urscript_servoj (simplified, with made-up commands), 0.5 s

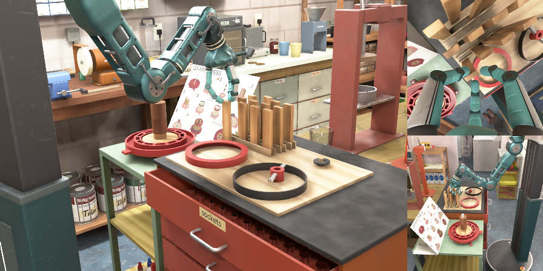R joints 5 25 107 0 -97 157, 525 -74 155, -7 -25 -97, -97 -21 13, 25, tips 0 -21 152, 18 10 152, -18 10 152. Torso joints 834. Base. Camera -541 -871 481, 73 61 -32, 63 -77 -4
servoj([0.0794, 0.4369, 1.8614, -0.0084, -1.6941, 2.7443])
rq_move(212)
set_thumb([0.000, -0.021, 0.152])
set_index([0.018, 0.010, 0.152])
set_middle([-0.018, 0.010, 0.152])
set_torso([0.834])
set_base([0.000, 0.000, 0.0000])

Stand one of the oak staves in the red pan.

servoj([0.0785, 0.4038, 1.8256, -0.0083, -1.6238, 2.7452])
rq_move(211)
set_thumb([0.000, -0.021, 0.153])
set_middle([-0.018, 0.011, 0.152])
